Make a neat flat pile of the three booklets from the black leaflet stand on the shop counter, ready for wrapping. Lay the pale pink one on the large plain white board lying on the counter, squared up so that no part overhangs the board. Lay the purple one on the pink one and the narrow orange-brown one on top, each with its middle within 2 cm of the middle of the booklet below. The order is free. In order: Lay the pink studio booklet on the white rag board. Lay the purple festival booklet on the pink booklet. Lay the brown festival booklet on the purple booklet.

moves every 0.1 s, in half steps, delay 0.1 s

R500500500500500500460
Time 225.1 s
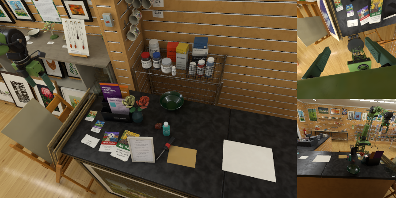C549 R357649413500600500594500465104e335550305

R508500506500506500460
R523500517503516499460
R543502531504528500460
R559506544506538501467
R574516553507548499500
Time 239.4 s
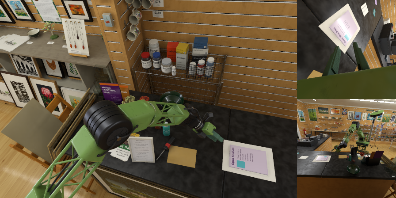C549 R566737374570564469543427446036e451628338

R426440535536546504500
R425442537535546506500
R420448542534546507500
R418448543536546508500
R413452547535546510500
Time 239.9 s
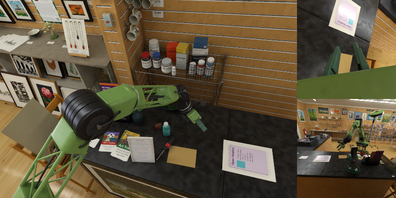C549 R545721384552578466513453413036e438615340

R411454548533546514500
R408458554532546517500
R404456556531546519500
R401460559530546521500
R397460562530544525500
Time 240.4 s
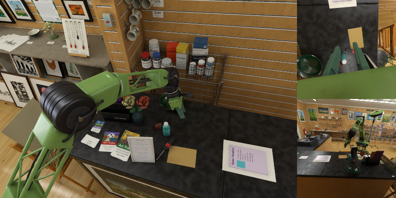C549 R519708399528593475476481405036e427605341

R397462564528544529500
R400464561524540529500
R418472552518532526500
R442480539513522519500
R473490520507512512500
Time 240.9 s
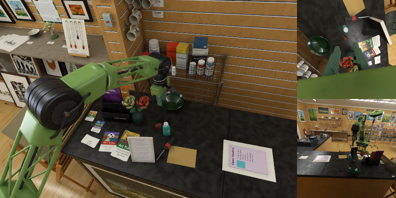C549 R494699414499600491446492416036e419599341

R490498506
hold
hold
B500500501
B500500509
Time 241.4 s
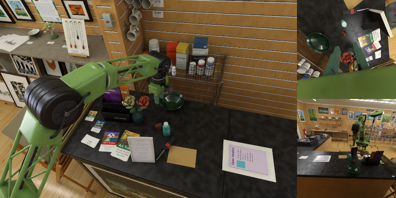C549 R491698416495600493444492417036e419598341

R500500500 B500500524
B500500540
B500500553
B500500561
B500500565
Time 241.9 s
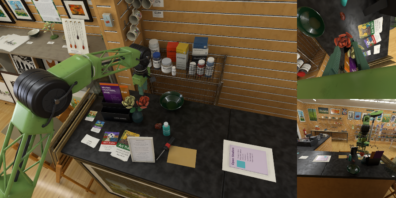C549 R466698438496600493456492411036e407598352

B500500564
B500500559
B500500549
B500500535
B500500518
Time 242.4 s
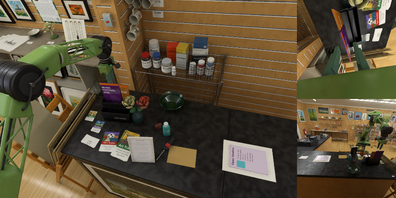C549 R418698465498600492477492403036e378598369

hold
hold
hold
hold
R500514500
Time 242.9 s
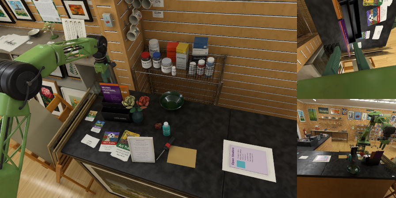C549 R414698467498600492478492403036e375598370

R499528497
R499540497
R499546497501500498500
R499546497
R499538497
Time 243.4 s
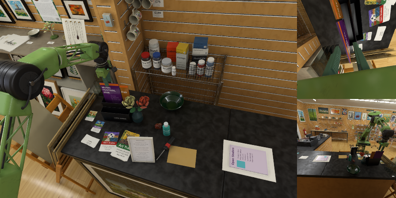C549 R414708466499600492478492403036e375600372

R499526497
R499518497
hold
R500502500
hold
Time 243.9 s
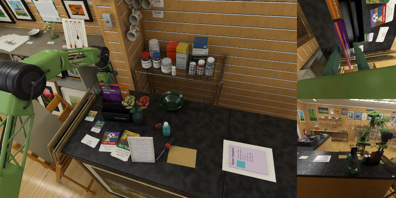C549 R414713466499600492478492403036e375602373

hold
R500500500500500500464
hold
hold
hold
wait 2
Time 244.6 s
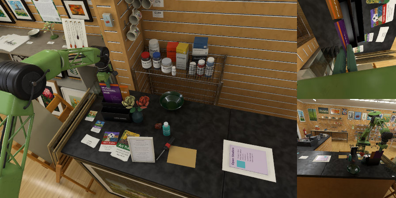C549 R414713466499600492478492403004e375602373

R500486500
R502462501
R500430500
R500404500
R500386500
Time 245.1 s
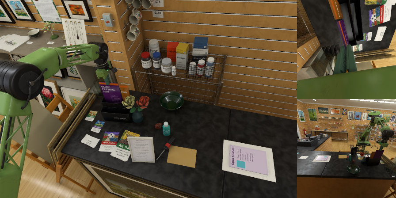C549 R414705466499600492478492403005e375599371

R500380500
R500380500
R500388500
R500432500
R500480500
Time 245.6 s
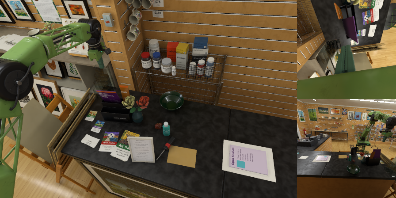C549 R414672466499600493478492403000e372592365

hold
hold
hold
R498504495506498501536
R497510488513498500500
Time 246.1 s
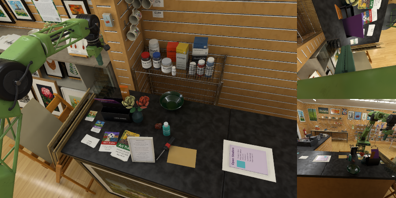C549 R414670466499600493479493403000e372591363

R494516475522498500500
R489528468528496498500
R488544456530498497500
R485556448531498495500
R488570441527500495500
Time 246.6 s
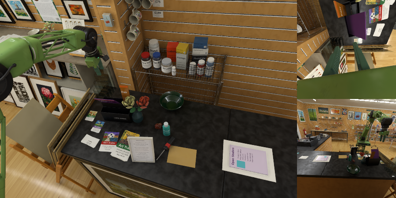C549 R412677459500599513481513403036e368578349

R489578439522502495500
R491578445519504493500
R493568450514504493500
R495554460509502495500
R498540472504502497500
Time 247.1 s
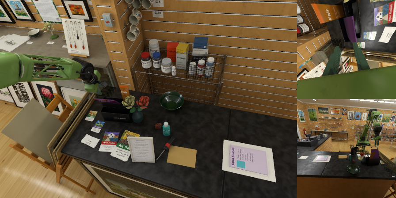C549 R409697443506594534481534408036e366570337

R498520486
hold
R500500500
hold
R498500499502500501500
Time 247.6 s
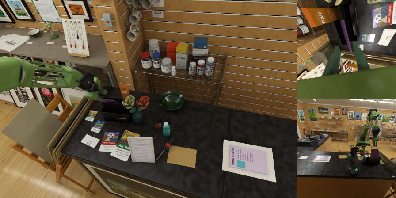C549 R408703439508593535480536409036e366570337

R497502501507500499500
R496506500512498499500
R497512501514498498500
R504520502515500496500
R505532509511502496500
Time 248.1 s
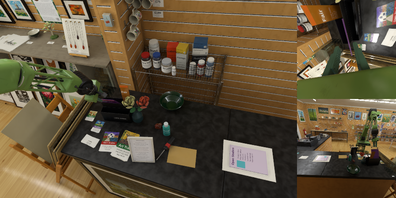C549 R408706440509589545482546413036e366569336

R507544519505502498500
R506548525503500499500
R505542522
R504528515
R502520510
